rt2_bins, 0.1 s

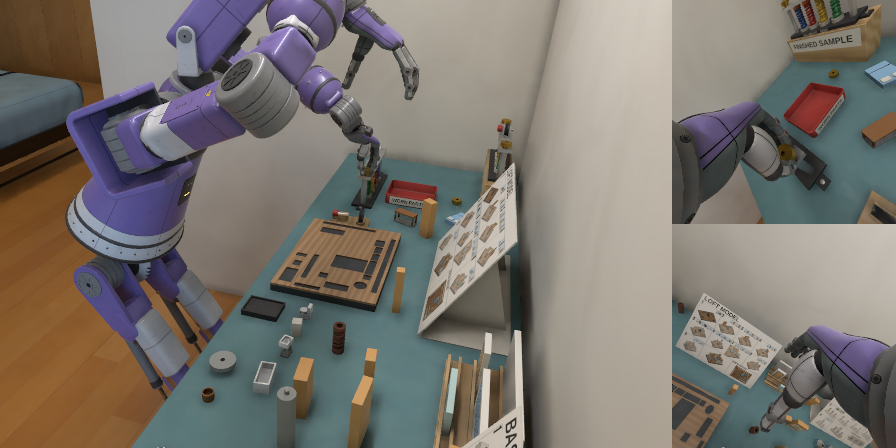R 463 -26 1304, 0 0 -100, 100 0 0, 96, tips 15 -12 123, 21 106 124, 4 106 125, -13 107 122. L 353 503 920, -1 0 -100, -39 -92 0, 22, tips 17 -27 124, 23 -63 125, 6 -65 124, -10 -41 64. Base. Camera 642 -1011 1552, -21 86 -47, 96 27 6

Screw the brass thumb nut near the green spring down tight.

0 128 128 128 128 128 128 0 128 128 128 128 128 128 128 128 128 128 128 128 128 127 127 126 128 89 239 128 127 128 128 129 128 128 130 128 128 128 127 128 128 128
